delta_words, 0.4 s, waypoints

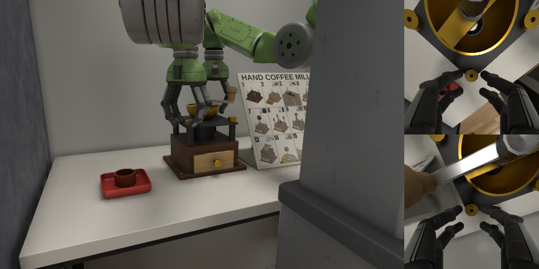R 37 133 852, 1 100 0, -100 1 -3, 31, tips 18 -24 147, 18 23 147, -18 23 147, -18 -23 146. L -38 134 657, 1 100 0, 91 -1 -41, 31, tips 19 23 146, 18 -24 147, -18 -24 146, -18 23 146. Base. Camera 287, 0 25 97, 100 0 0

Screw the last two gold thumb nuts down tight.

R down 1 away 1 tipaway 0 close 7t500505500i500494500m500495500r500505500 L right 0 close 1t500500500i500500500m500500500r500500500
